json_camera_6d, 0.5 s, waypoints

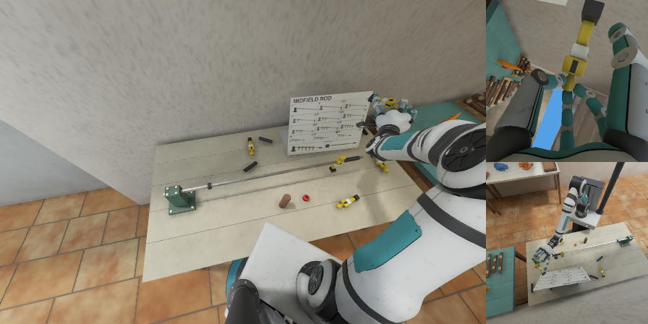R 625 -218 652, 61 -69 40, 32 -24 -92, 15, tips 0 -15 145, 89 -29 145, 11 14 146, -8 12 146, -89 -29 145. Base. Camera 1563, 0 -55 -84
{"arm": {"position": [0.625, -0.218, 0.652], "rotation": [-0.727, -0.683, -0.073, 0.320, -0.243, -0.915], "gripper": 0.015, "thumb": [0.000, -0.015, 0.145], "index": [0.089, -0.029, 0.145], "middle": [0.011, 0.014, 0.146], "ring": [-0.008, 0.012, 0.146], "little": [-0.089, -0.029, 0.145]}, "base": [0.000, 0.000, 0.000]}

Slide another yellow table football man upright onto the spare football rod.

{"arm": {"position": [0.657, -0.138, 0.686], "rotation": [-0.921, -0.192, 0.337, -0.189, -0.536, -0.823], "gripper": 0.000, "thumb": [0.001, 0.010, 0.127], "index": [0.089, -0.029, 0.145], "middle": [-0.006, -0.009, 0.128], "ring": [0.004, -0.003, 0.133], "little": [-0.088, -0.029, 0.145]}, "base": [0.000, 0.000, 0.000]}
